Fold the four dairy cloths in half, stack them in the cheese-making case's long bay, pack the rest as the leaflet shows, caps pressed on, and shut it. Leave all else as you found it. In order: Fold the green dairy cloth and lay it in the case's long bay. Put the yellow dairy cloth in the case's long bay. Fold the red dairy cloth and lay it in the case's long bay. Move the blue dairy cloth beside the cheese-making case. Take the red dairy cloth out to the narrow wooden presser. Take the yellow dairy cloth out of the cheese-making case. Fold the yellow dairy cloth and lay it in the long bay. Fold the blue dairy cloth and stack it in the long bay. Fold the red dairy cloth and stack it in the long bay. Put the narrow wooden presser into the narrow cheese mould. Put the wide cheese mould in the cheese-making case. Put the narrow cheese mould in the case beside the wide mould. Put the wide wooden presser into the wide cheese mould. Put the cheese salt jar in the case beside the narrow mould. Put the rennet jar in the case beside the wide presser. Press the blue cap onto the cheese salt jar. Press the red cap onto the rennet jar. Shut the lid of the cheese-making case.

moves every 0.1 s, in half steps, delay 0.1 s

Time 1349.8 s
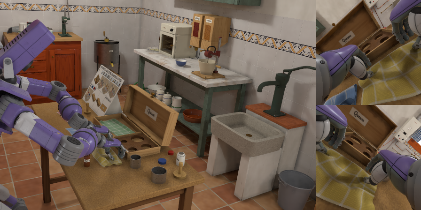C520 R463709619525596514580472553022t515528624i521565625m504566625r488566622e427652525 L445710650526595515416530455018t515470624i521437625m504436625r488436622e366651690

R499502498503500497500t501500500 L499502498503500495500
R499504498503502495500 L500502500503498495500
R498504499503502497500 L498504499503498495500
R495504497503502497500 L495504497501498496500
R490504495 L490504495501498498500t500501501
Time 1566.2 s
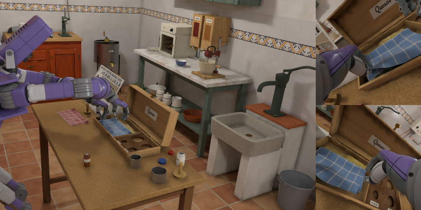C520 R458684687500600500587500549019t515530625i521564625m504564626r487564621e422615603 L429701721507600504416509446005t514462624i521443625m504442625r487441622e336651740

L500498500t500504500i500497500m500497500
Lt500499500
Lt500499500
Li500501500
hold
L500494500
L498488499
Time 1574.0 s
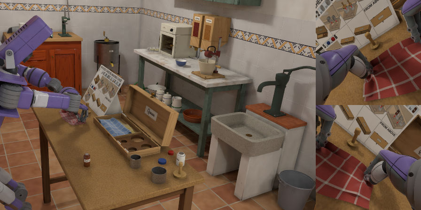C520 R393711730502600501581498559000t515534623i521546624m503544623r487547621e399649645 L368711764502600502419503442000t517464623i521451625m507454625r488453622e277637751

hold
Lt502471487
L499504498498500501500m500508496
L500504500
hold
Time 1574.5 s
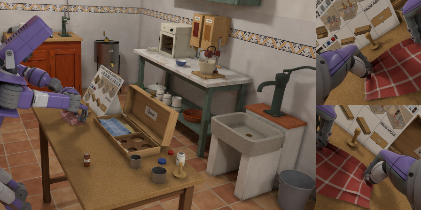C520 R393711730502600501581498559000t515534624i521546624m503544624r487547621e399649645 L368711764502600501419502442000t517460623i522449626m505455624r488453622e277637751

Lt502472487
hold
L498504501
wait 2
R502502499 L498500501
R502498499e501508496 L499498502
R502492499e500512494 L501492502
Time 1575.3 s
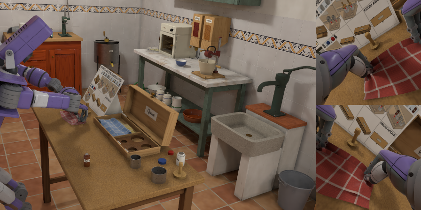C520 R393711730502600501581498559000t515535624i521546624m503544624r487547621e399649645 L368711764502600501419502442000t517461623i522450626m505455625r488453622e276637750

R500488500e500510494 L501486502
R500484500e501506496 L500482500
R500484500e501506496 L500484500
R500484500e499506496 L500484500
R500486500e499506496 L500486500
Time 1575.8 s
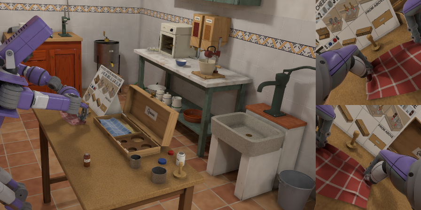C520 R393708730502600501581498559000t515535624i521547624m503544624r487547621e399651644 L368708764502600501419502441000t517461623i522450626m505455625r488453622e276636750

R501490502 L500490500
R500494500 L499494498
hold
hold
hold
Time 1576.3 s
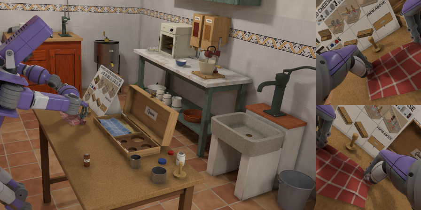C520 R393705730502600501581498559000t515535624i521547624m503544624r487547621e399652644 L368705764502600501419502442000t517461623i522450626m505455625r488453622e275635750

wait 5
Lt502473487m500507495
Lt501482492i498511495m499500498r499494501
Lt499501499i499494499m499489501r499487501
Lt498515501i500482500m499480502r499477502
Lt497521503i500479500m500477501r500484499
Lt498518502i499482500m500482499r501490499
Lt500507501i499493500m500492499r501496498
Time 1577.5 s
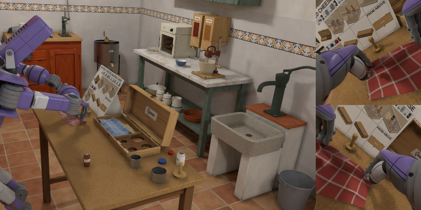C520 R393705730502600501581498559000t515535624i521547624m503544624r487547621e399652644 L368705764502600501419502442025t515474624i522433625m504434626r487432622e275635750

Lt500501500i500499500m500499500
Lr500499500
Lt500499500
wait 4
R500490500 L498496501
R499476498 L496490501
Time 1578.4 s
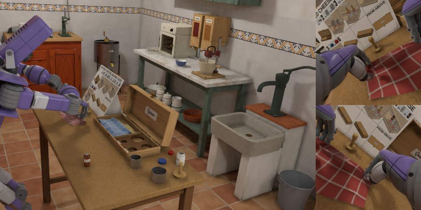C520 R393705730502600501581498559000t515535624i521547624m503544624r487547621e399652644 L368705764502600501419502442032t515477625i521430625m504430625r487430622e275635750

R501460496 L494484502
R501452496 L492480502
R499444496 L492476502
R498442494 L492476502
R498440494e513458500 L492478502
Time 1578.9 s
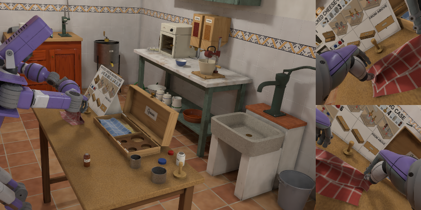C520 R393693729502600501581498559000t515535624i521547624m503544624r487547621e401648643 L367700765502600501419502442032t515477625i521430625m504430625r487430622e273633750

R498440494e515442502 L492478502
R502442493e513448500 L496478499
R504440493e513444496 L498478499
R508442491498500499500e510442497 L499480496499498496500
R509442489495502497500e506444498 L500482494498498494500
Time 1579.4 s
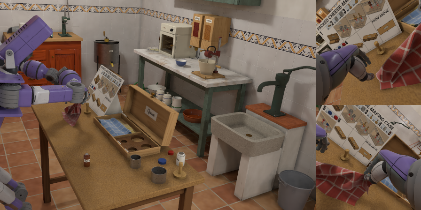C520 R393677727502600501581498559000t515535624i521547624m503544624r487547621e404635643 L365694765502600501419502441032t515477625i521430625m504430625r487430622e270631749

R511442488495504497500e502440499 L504484493496498493500
R513442488493504498500e501440498 L506484492496496493500
R515442487493502498500e501446496 L508484491496496493500
R512444486493502498500e500444492 L508484491496496495500
R514442485495504497500e498446492 L510482491498498492500
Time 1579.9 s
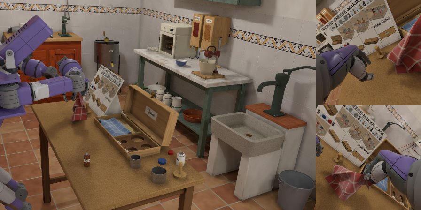C520 R396662724504600496582499557000t515535624i521547624m503544624r487547621e405620642 L367690763508600498421505439032t515477625i521430625m504430625r487430622e269630748

R514444485495504497500e496452495 L509486489498498492500
R515444487495504497500e494446487 L507486489496498493500
R517444487495502497500e491442490 L507484489496496493500
R516446485493502498500 L507486489496496495500
R516444485493504498500e491458490 L511486488498498494500
